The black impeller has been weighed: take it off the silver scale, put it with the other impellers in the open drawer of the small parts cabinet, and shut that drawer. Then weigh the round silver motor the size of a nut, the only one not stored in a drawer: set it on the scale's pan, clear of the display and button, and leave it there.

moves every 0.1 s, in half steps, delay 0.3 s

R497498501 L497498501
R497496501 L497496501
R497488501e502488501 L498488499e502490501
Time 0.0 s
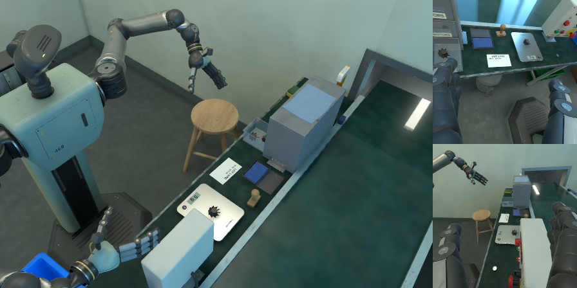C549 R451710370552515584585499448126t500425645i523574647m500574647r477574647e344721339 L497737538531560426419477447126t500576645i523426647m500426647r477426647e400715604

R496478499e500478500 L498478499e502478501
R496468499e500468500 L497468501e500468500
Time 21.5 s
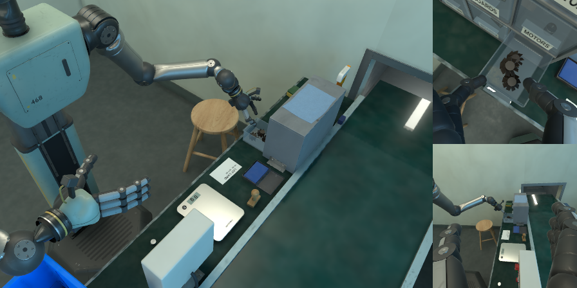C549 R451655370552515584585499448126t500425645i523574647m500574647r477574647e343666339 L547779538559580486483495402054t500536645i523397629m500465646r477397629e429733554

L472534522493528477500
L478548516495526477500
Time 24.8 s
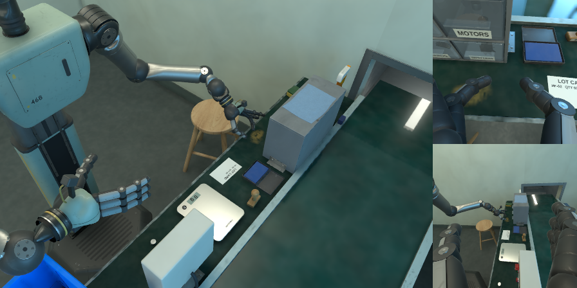C549 R451655370552515584585499448126t500425645i523574647m500574647r477574647e343666339 L539785521560564452436502423040t500531645i523398630m500474646r477398630e421733558

L431500419508512507500i500496496r500496496
L430500417508512507500
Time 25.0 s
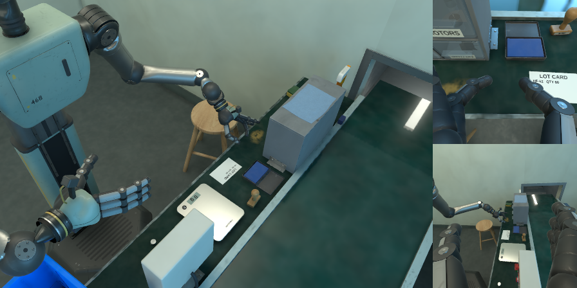C549 R451655370552515584585499448126t500425645i523574647m500574647r477574647e344666339 L533785514557566452434503425039t500530645i523401632m500474646r477401632e417735556

L434498418506512506500
L432498417506512506500
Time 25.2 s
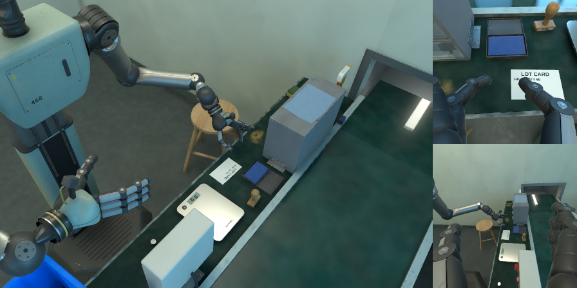C549 R451655370552515584585499448126t500425645i523574647m500574647r477574647e344666339 L524785503553569451430503429040t500530645i523400631m500472647r477400631e413736554

L430500417506512506500
L433500420508512507500
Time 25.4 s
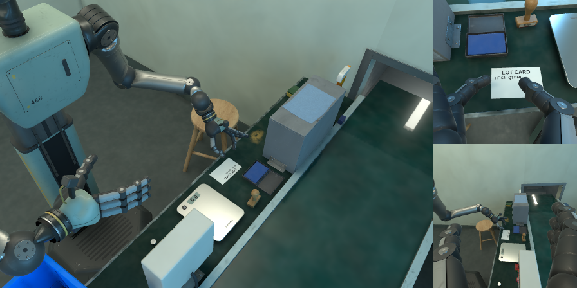C549 R451655370552515584585499448126t500425645i523574647m500574647r477574647e343666339 L518785496550572451427504431040t500530645i523400632m500472646r477400632e410737552

L432500417508514507500
L433500420506512506500
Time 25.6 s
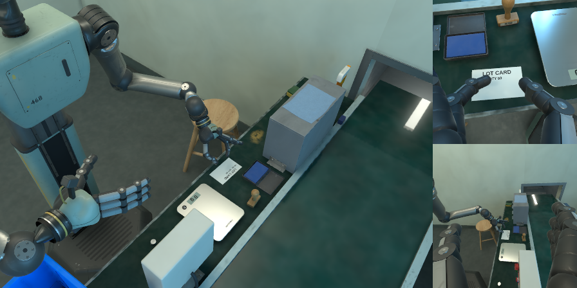C549 R451655370552515584585499448126t500425645i523574647m500574647r477574647e343666339 L509785484545575451424504436040t500530645i523400632m500472646r477400632e407738549

L430498417506512506500
L430498417508512507500
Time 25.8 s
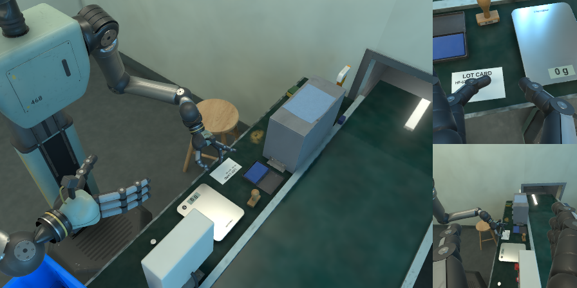C549 R451655370552515584585499448126t500425645i523574647m500574647r477574647e343666339 L502785475541577451421504439040t500530645i523400632m500472646r477400632e405739546

L432500417508512507500e503510465
L434500418506512506500
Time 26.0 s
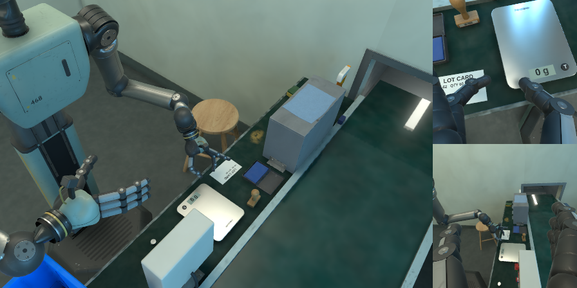C549 R451655370552515584585499448126t500425645i523574647m500574647r477574647e343666339 L494785466537579452418503443040t500530645i523400632m500472646r477400631e404741543

L433500420506512506500
L433498420508512507500
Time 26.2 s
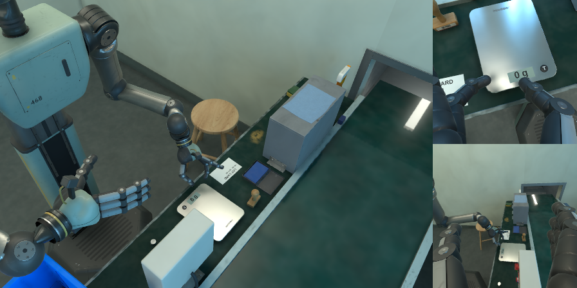C549 R451655370552515584585499448126t500425645i523574647m500574647r477574647e343666339 L487785456532582453415503447040t500530645i523400632m500472646r477400631e403742539

L433500420508512507500
L433500420506510506500
